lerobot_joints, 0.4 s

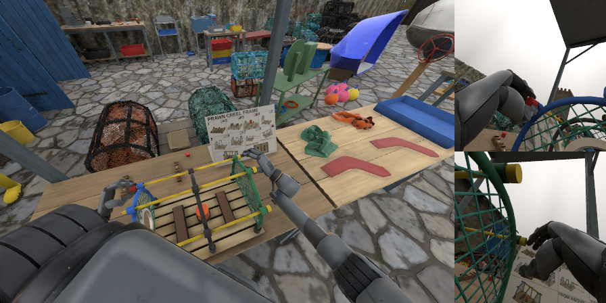R joints 35 11 -59 49 -2 51 56, 562 143 181, 6 92 -39, 35 35 87, 47, tips 16 15 123, 26 78 124, 6 79 125, -15 79 121. L joints -31 8 57 84 146 -88 -48, 231 486 209, 73 -68 3, -51 -57 -64, 12, tips 16 -32 123, 25 -61 125, 6 -59 125, -13 -54 121. Torso joints 786. Base. Camera 122 33 739, 61 28 -74, 42 -91 0
{"right_j1.pos": 34.5, "right_j2.pos": 11.4, "right_j3.pos": -58.7, "right_j4.pos": 49.1, "right_j5.pos": -2.3, "right_j6.pos": 50.5, "right_j7.pos": 55.9, "right_grip.pos": 49, "right_thumb_x.pos": 16.5, "right_thumb_y.pos": 15.1, "right_thumb_z.pos": 123.4, "right_index_x.pos": 26.4, "right_index_y.pos": 78.4, "right_index_z.pos": 124.5, "right_middle_x.pos": 5.6, "right_middle_y.pos": 78.6, "right_middle_z.pos": 124.8, "right_ring_x.pos": -15.5, "right_ring_y.pos": 79.0, "right_ring_z.pos": 120.7, "left_j1.pos": -31.4, "left_j2.pos": 7.9, "left_j3.pos": 56.6, "left_j4.pos": 84.1, "left_j5.pos": 146.4, "left_j6.pos": -88.1, "left_j7.pos": -48.0, "left_grip.pos": 12, "left_thumb_x.pos": 16.3, "left_thumb_y.pos": -31.9, "left_thumb_z.pos": 122.5, "left_index_x.pos": 24.8, "left_index_y.pos": -61.4, "left_index_z.pos": 124.8, "left_middle_x.pos": 5.6, "left_middle_y.pos": -59.2, "left_middle_z.pos": 124.8, "left_ring_x.pos": -13.2, "left_ring_y.pos": -53.8, "left_ring_z.pos": 121.2, "t1.pos": 785.8, "forward.pos": 0.0, "left.pos": 0.0, "turn_left.pos": 0.0}

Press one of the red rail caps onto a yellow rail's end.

{"right_j1.pos": 33.4, "right_j2.pos": 11.0, "right_j3.pos": -59.0, "right_j4.pos": 51.2, "right_j5.pos": -3.2, "right_j6.pos": 49.1, "right_j7.pos": 55.5, "right_grip.pos": 50, "right_thumb_x.pos": 16.5, "right_thumb_y.pos": 14.4, "right_thumb_z.pos": 123.8, "right_index_x.pos": 26.5, "right_index_y.pos": 78.6, "right_index_z.pos": 124.7, "right_middle_x.pos": 5.6, "right_middle_y.pos": 79.0, "right_middle_z.pos": 125.1, "right_ring_x.pos": -15.3, "right_ring_y.pos": 79.1, "right_ring_z.pos": 120.6, "left_j1.pos": -31.2, "left_j2.pos": 6.6, "left_j3.pos": 55.4, "left_j4.pos": 86.3, "left_j5.pos": 145.5, "left_j6.pos": -86.7, "left_j7.pos": -48.3, "left_grip.pos": 1, "left_thumb_x.pos": 24.2, "left_thumb_y.pos": -76.0, "left_thumb_z.pos": 96.5, "left_index_x.pos": 22.8, "left_index_y.pos": -32.4, "left_index_z.pos": 110.7, "left_middle_x.pos": 5.6, "left_middle_y.pos": -42.2, "left_middle_z.pos": 116.6, "left_ring_x.pos": -12.9, "left_ring_y.pos": -54.4, "left_ring_z.pos": 121.2, "t1.pos": 785.8, "forward.pos": 0.0, "left.pos": 0.0, "turn_left.pos": 0.0}
